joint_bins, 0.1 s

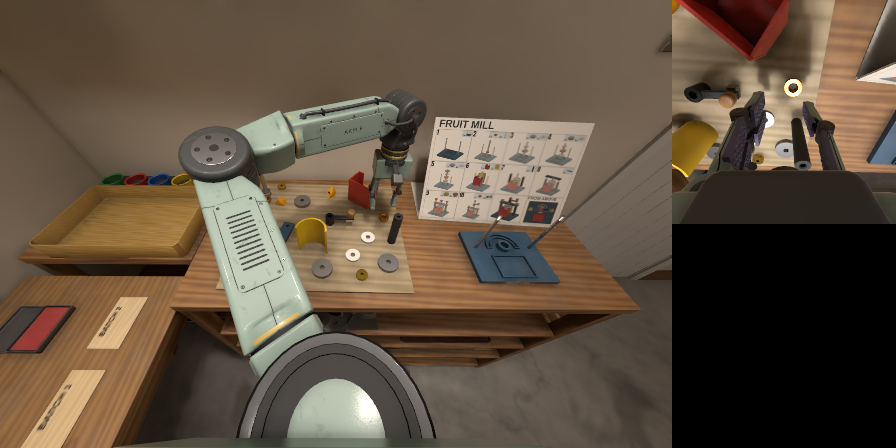R joints -36 107 87 100 -107 -91 -64, 711 -135 901, -1 1 -100, 0 -100 -1, 48. Torso joints 612. Base. Head 0 49. Camera 234 0 1339, 66 0 -75, 0 -100 0

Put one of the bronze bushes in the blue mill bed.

130 125 132 128 131 131 127 102 129 128 128 128 128 128
